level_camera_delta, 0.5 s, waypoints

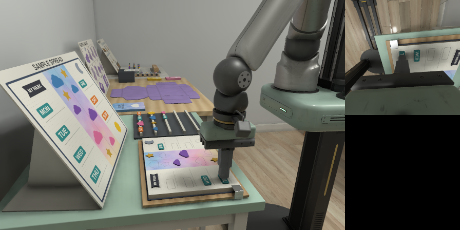R 122 315 503, 0 100 0, -99 0 -16, 0. Base. Camera 356, 0 33 94, 100 -1 0

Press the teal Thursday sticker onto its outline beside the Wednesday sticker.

R500509500500500500501
